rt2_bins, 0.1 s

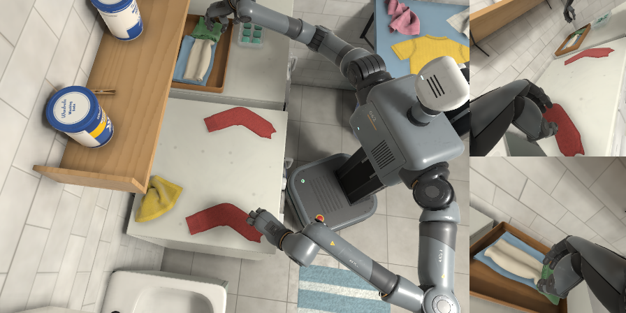R 445 -683 1039, 3 -2 -100, 79 -61 3, 30, tips 17 24 124, 26 70 125, 6 70 125, -15 71 121. L 551 100 995, 10 -16 -98, -45 87 -19, 29, tips 17 -24 124, 26 -70 124, 6 -70 124, -15 -70 121. Base. Camera 692 213 2095, -11 -31 -94, -94 34 0

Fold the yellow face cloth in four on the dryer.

0 134 143 128 128 128 132 175 128 128 128 128 128 128 128 128 128 128 128 128 128 128 128 128 128 128 177 128 128 128 128 128 128 128 128 128 128 128 128 128 128 128
